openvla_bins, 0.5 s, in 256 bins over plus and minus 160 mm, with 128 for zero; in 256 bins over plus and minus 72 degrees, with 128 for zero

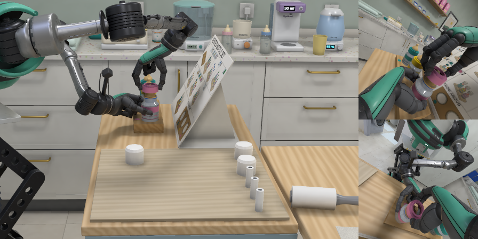R -91 -106 1886, -2 95 32, -100 -4 4, 44, tips 15 18 124, 24 77 125, 6 76 125, -10 42 56, -22 42 51. L -99 -33 1909, 92 34 21, 9 32 -94, 49, tips 15 -15 124, 24 -79 125, 7 -79 125, -10 -42 56, -22 -42 51. Base. Camera 642, 2 -95 -32

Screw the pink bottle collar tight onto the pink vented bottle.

128 135 130 131 128 128 79 128 128 128 128 128 128 128 128 128 128 128 128 128 128 128 128 128 128 128 128 128 92 128 128 128 128 128 128 128 128 128 128 128 128 128 128 128 128 128 128
